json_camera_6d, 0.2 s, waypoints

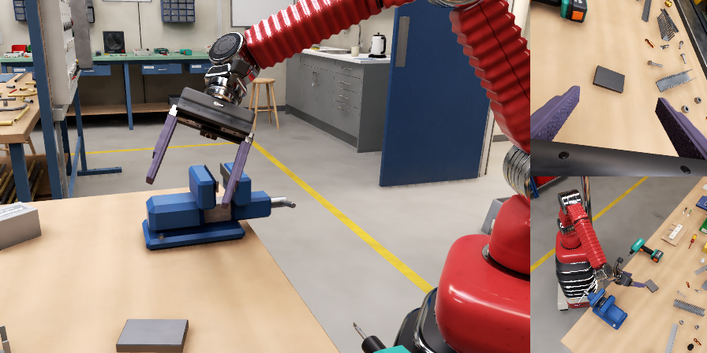R -120 17 760, -24 85 -47, -94 -33 -13, 112. Camera 1288, 1 -95 -32
{"arm": {"position": [-0.120, 0.017, 0.760], "rotation": [0.262, -0.408, -0.875, -0.936, -0.328, -0.127], "gripper": 0.112}}

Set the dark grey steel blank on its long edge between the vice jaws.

{"arm": {"position": [-0.150, 0.087, 0.709], "rotation": [0.140, -0.493, -0.859, -0.982, -0.181, -0.056], "gripper": 0.112}}
